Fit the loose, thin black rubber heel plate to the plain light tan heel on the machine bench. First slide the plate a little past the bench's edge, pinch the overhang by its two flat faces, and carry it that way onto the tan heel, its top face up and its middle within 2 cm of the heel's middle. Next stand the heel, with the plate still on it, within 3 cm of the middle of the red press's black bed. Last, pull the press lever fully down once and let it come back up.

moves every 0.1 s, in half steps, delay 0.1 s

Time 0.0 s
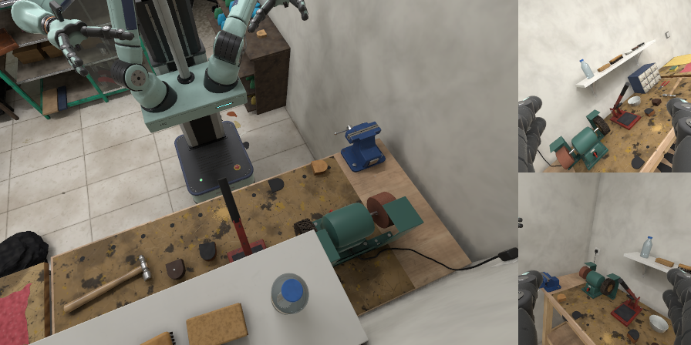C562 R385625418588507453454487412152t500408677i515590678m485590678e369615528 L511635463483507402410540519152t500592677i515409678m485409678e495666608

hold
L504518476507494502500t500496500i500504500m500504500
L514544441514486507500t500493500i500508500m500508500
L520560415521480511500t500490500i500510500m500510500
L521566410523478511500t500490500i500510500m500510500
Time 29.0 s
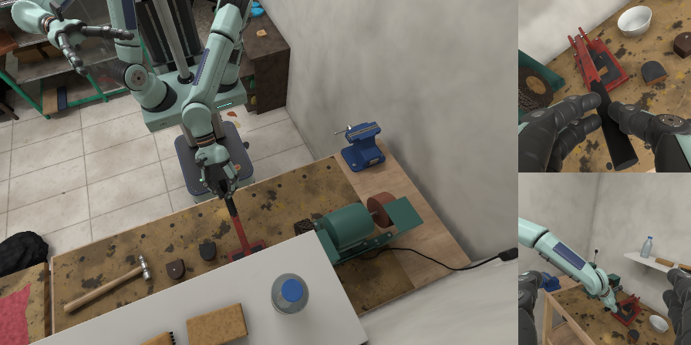C562 R385625418588507453454487412152t500408677i515590678m485590678e368615528 L465709342525573436407535503008t500516677i515486678m485485678e478623462

L520404456507500502500t500501500
L521408451507500502500m500502500
L520416450507500502500t500496498i500502499m500502499
L519430452505500503500t500493497i500504498m500505498
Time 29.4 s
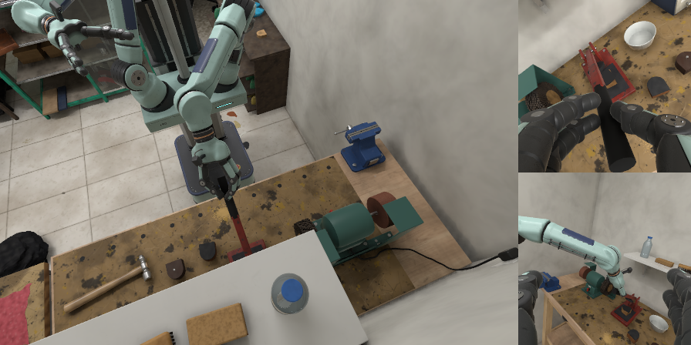C562 R385625418588507453454487412152t500408677i515590678m485590678e369615528 L468689333524577440406533505011t500518677i515486678m485484678e480626459

L518442456504500501500t500492497
L517450463t500492498i500504499m500506498
L512466474500500500500t500494498
L505484488
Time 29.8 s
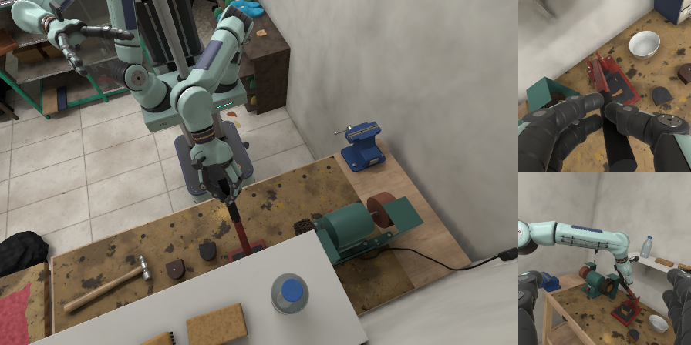C562 R385625418588507453454487412152t500408677i515590678m485590678e369615528 L472677324523579443405532506000t500510674i515490676m485488677e477633451

L503494497500500500500t500506503i500495502m500497502
Lt500507503m500497502
hold
hold
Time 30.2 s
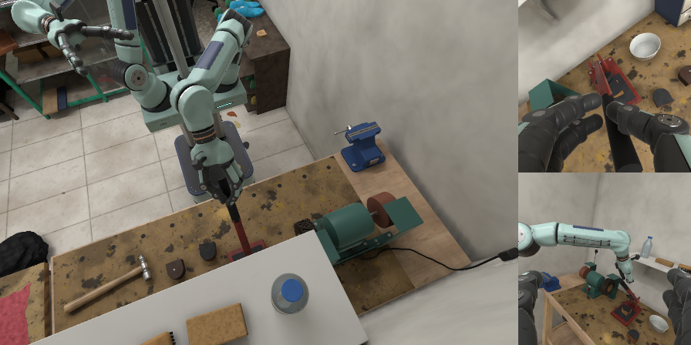C562 R385625418588507453454487412152t500408677i515590678m485590678e369615528 L472676324523579443405532506005t500514676i515487678m485487678e476635449

L497476505t500504500i500496500m500496500
L493442514t500507500i500493500m500493500
L487418530t500510500i500490500m500490500e497486513
L481414546t500511500i500489500m500489500e500478525
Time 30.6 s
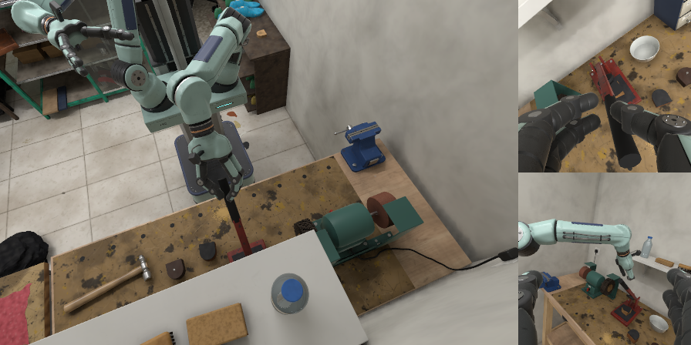C562 R385625417588507453454487412152t500408677i515590678m485590678e369615528 L471668326523579443405532506016t500520677i515482678m485482678e475634450

L483416554t500511500i500489500m500488500
L479418555t500511500i500489500m500488500
L483438539t500511500i500488500m500489500
L492472518i500492500m500492500
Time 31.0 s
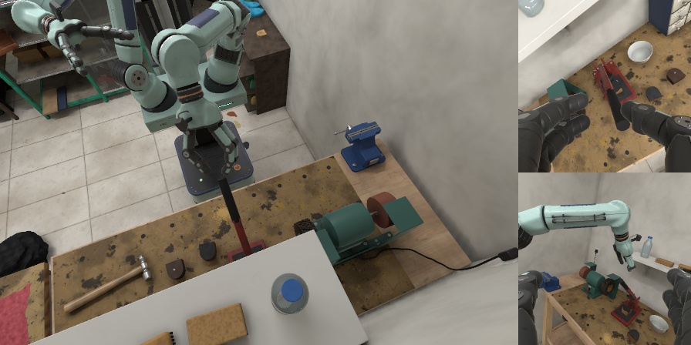C562 R385625418588507453454487412152t500408677i515590678m485590678e368615528 L467650337523578442405532506043t500534677i515468678m485468678e475628456

hold
hold
hold
L498500500
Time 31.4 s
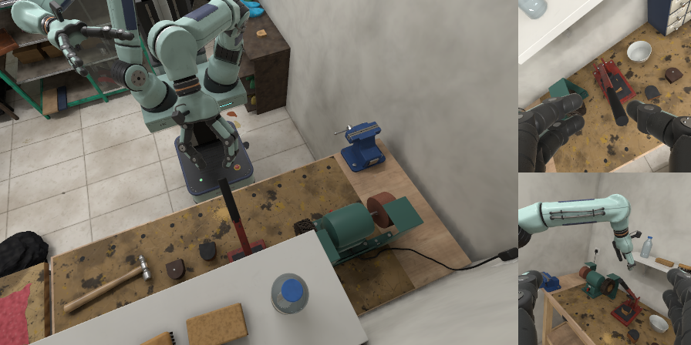C562 R385625418588507453454487412152t500408677i515590678m485590678e369615528 L467649338523579443405532506055t500540677i515462678m485462678e474627457

hold
hold
hold
hold
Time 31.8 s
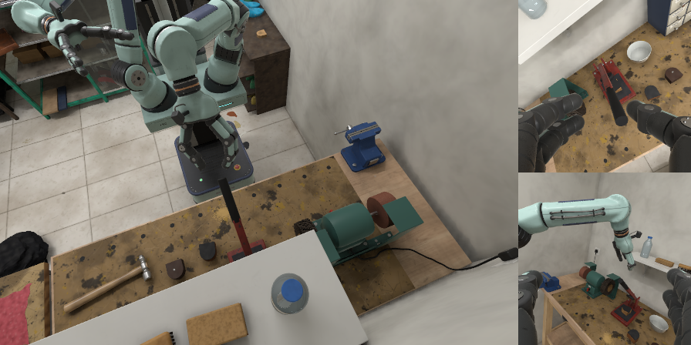C562 R385625418588507453454487412152t500408677i515590678m485590678e369615528 L466649338523579443405532506055t500540677i515462678m485462678e474627457

hold
hold
hold
hold
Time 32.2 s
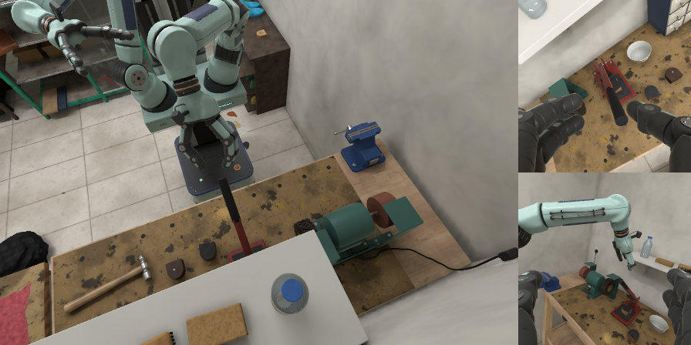C562 R385625418588507453454487412152t500408677i515590678m485590678e369615528 L466649338523579443405532506055t500540677i515462678m485462678e474627457

done
